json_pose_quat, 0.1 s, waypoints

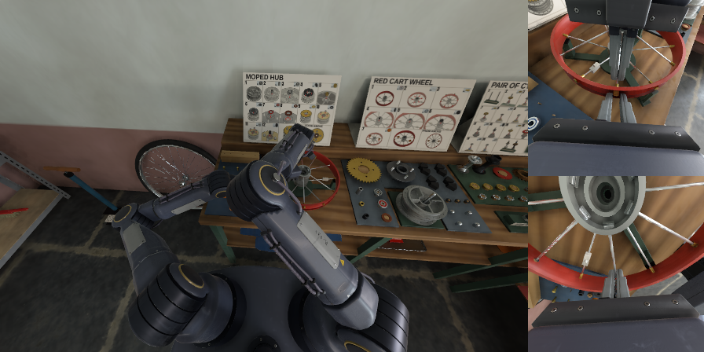R 480 -14 81, -15 24 -96, -86 -51 0, 2. L 454 29 64, 38 -64 -66, -86 -51 0, 13. Base. Head 5 52. Camera 48 8 679, 61 5 -79, 9 -100 0
{"right": {"position": [0.480, -0.014, 0.081], "rotation": [0.069, -0.859, 0.491, 0.125], "gripper": 0.002}, "left": {"position": [0.454, 0.029, 0.064], "rotation": [0.204, 0.793, -0.449, 0.358], "gripper": 0.013}, "base": [0.000, 0.000, 0.000], "head": [0.087, 0.906]}

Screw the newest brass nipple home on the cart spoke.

{"right": {"position": [0.479, -0.012, 0.081], "rotation": [0.071, -0.857, 0.493, 0.130], "gripper": 0.000}, "left": {"position": [0.450, 0.027, 0.062], "rotation": [0.208, 0.794, -0.450, 0.354]}, "head": [0.079, 0.905]}
